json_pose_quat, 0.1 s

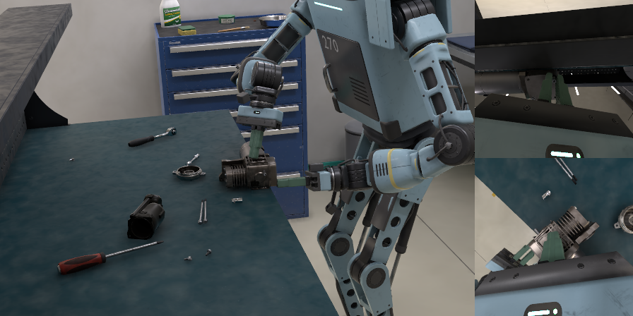R 411 127 91, 32 30 -90, 71 -70 2, 0. L 352 164 11, 97 -23 0, 22 93 29, 9. Base. Camera 964 1721 697, -28 -90 -34, -95 32 -5
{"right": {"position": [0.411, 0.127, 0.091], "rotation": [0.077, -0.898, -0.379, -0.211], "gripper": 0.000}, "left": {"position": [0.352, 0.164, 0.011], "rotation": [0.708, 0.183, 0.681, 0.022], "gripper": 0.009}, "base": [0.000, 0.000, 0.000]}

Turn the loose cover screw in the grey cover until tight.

{"right": {"position": [0.411, 0.126, 0.080], "rotation": [0.074, -0.899, -0.380, -0.205]}, "left": {"position": [0.353, 0.165, 0.011], "rotation": [0.677, 0.349, 0.617, 0.197], "gripper": 0.000}}
